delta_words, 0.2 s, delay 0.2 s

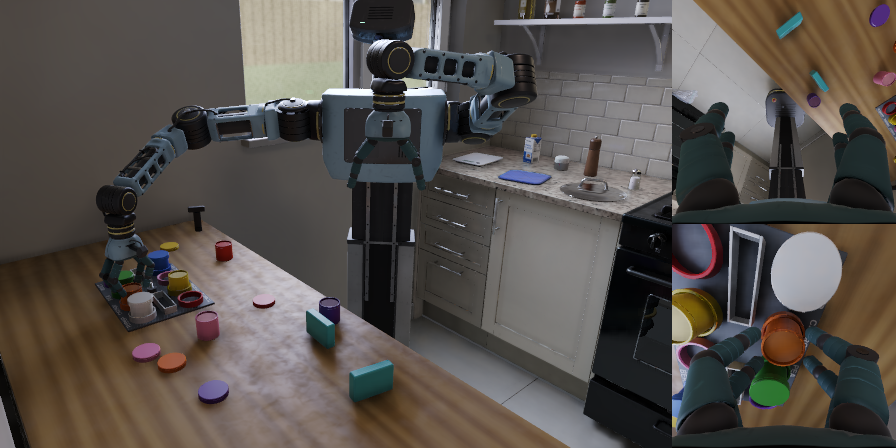R -509 586 1134, -1 100 1, -61 0 -79, 45, tips 19 -31 130, 19 30 131, -19 31 131, -19 -31 131. L 96 270 957, 0 100 0, -99 0 11, 112, tips 19 66 131, 19 -66 131, -19 -66 131, -19 66 131. Base. Camera 648, 0 35 94, 100 0 0

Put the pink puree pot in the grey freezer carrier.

R right 63 up 34 near 36 tipaway 0 open 16t500492500i500509500m500508500r500493500 L right 0 tipaway 0 B500500500
